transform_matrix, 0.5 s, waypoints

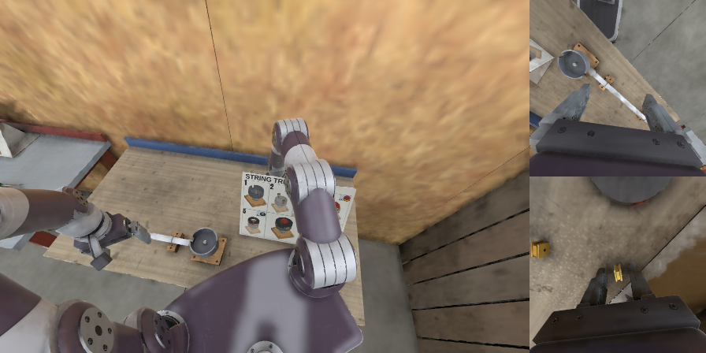R 466 -289 24, -1 0 -100, -97 -22 1, 40. L 319 242 323, 0 0 -100, 0 100 0, 94. Base. Camera 9 -30 884, 53 -24 -81, -41 -91 0
right matrix: 0.222 -0.975 -0.006 0.466 -0.975 -0.222 0.001 -0.289 -0.002 0.005 -1.000 0.024; gripper: 0.040
left matrix: -1.000 0.000 0.000 0.319 0.000 1.000 0.000 0.242 0.000 0.000 -1.000 0.323; gripper: 0.094
base: 0.000 0.000 0.000

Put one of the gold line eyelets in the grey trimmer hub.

right matrix: 0.222 -0.975 -0.006 0.466 -0.975 -0.222 0.001 -0.289 -0.002 0.006 -1.000 0.025; gripper: 0.000
